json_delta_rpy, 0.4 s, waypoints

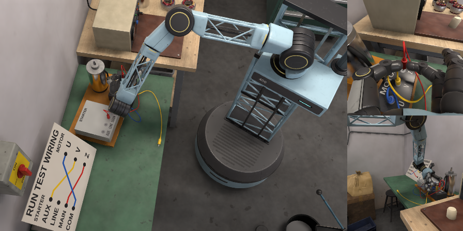R 385 -677 134, -73 -50 -46, -57 82 1, 6, tips 0 -17 158, 30 95 176, 0 12 160, -30 94 176. Base. Camera 1131 -18 1690, -40 -19 -90, -53 84 6

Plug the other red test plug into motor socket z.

{"arm": {"position": {"x": -8.9, "y": -11.4, "z": -15.0}, "rotation": {"roll": -0.5, "pitch": 0.0, "yaw": 0.5}, "grip": 0.00, "thumb": {"thumb_x": 0.0, "thumb_y": 8.2, "thumb_z": -3.7}, "index": {"index_x": 0.0, "index_y": -3.0, "index_z": 1.0}, "middle": {"middle_x": 0.0, "middle_y": -12.0, "middle_z": -5.8}, "ring": {"ring_x": 0.0, "ring_y": -2.0, "ring_z": 1.0}}, "base": {"forward": 0.2, "left": 0.0, "turn_left": 0.0}}
